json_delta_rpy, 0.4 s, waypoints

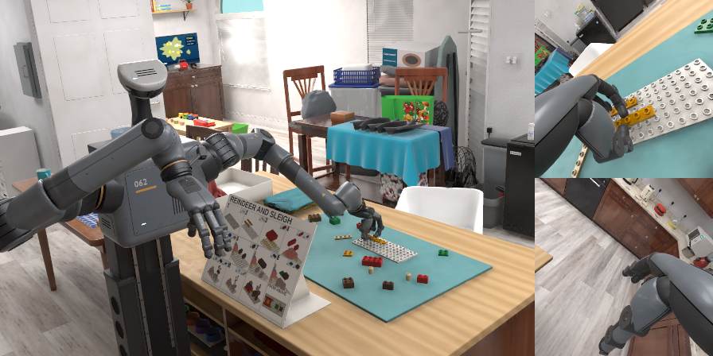R 495 -102 408, 0 0 -100, 100 0 0, 96, tips 17 -13 122, 29 106 123, 6 107 125, -18 107 121. L 201 723 46, 0 0 -100, 12 -99 0, 3, tips 16 -32 107, 25 -57 110, 6 -45 63, -14 -42 56. Base. Camera 1423 -632 862, -76 57 -30, 62 78 -8

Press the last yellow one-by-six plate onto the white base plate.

{"right": {"position": {"x": 0.2, "y": 0.0, "z": -0.2}, "rotation": {"roll": 0.0, "pitch": -0.1, "yaw": 0.0}}, "left": {"position": {"x": -30.5, "y": 1.8, "z": -16.6}, "rotation": {"roll": 0.0, "pitch": 0.0, "yaw": -0.9}, "grip": 0.00, "thumb": {"thumb_x": 3.5, "thumb_y": -15.7, "thumb_z": -7.6}, "index": {"index_x": -0.9, "index_y": 15.0, "index_z": -10.4}, "ring": {"ring_x": 0.2, "ring_y": 0.4, "ring_z": 0.2}}, "base": {"forward": -0.1, "left": 0.0, "turn_left": 0.0}}
